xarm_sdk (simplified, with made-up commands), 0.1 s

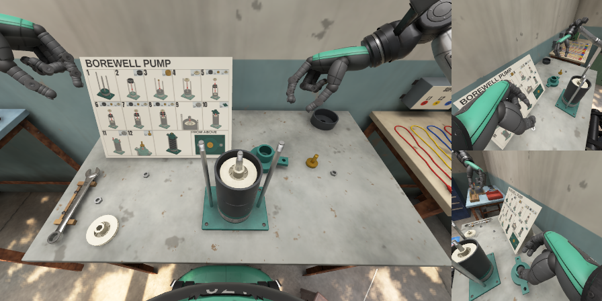R 458 -171 239, -39 43 -81, 73 68 1, 31, tips 15 24 124, 23 70 126, 6 70 125, -10 40 66, -21 39 59. L 404 288 310, -32 -45 -84, -82 57 1, 16, tips 15 -25 124, 15 -70 126, 6 -43 73, -10 -40 66, -21 -39 59. Base. Head 0 45. Camera 124 0 474, 63 0 -78, 0 -100 0
right.set_servo_cartesian([458.0, -170.5, 239.3, 179.3, -35.8, 133.5])
right.set_gripper_position(273)
right.move_thumb(14.7, 24.3, 124.4)
right.move_index(23.2, 70.1, 125.7)
right.move_middle(6.0, 70.1, 125.2)
right.move_ring(-9.9, 40.1, 66.0)
right.move_little(-21.2, 39.4, 59.4)
left.set_servo_cartesian([404.4, 287.7, 309.5, 179.6, -33.3, -124.8])
left.set_gripper_position(142)
left.move_thumb(14.8, -25.3, 124.1)
left.move_index(14.8, -69.6, 125.9)
left.move_middle(5.9, -43.0, 73.5)
left.move_ring(-9.6, -39.8, 66.3)
left.move_little(-21.0, -38.9, 59.5)
base.move(0.0, 0.0, 0.0)
head.move(0.1, 45.0)

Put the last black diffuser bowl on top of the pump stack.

right.set_servo_cartesian([488.2, -214.9, 225.2, 179.2, -36.3, 124.1])
right.set_gripper_position(222)
right.move_thumb(15.2, 29.5, 123.4)
right.move_index(23.3, 66.2, 125.2)
right.move_middle(6.0, 67.5, 124.7)
right.move_ring(-9.9, 40.0, 64.9)
right.move_little(-20.8, 39.5, 58.9)
left.set_servo_cartesian([404.4, 287.7, 309.5, 179.6, -33.2, -124.8])
left.move_thumb(14.8, -25.4, 124.1)
left.move_index(14.6, -69.3, 125.8)
left.move_middle(5.7, -43.2, 73.7)
left.move_ring(-9.6, -39.9, 66.4)
left.move_little(-20.9, -39.6, 58.6)
base.move(-0.2, 0.0, 0.0)
head.move(0.0, 44.9)
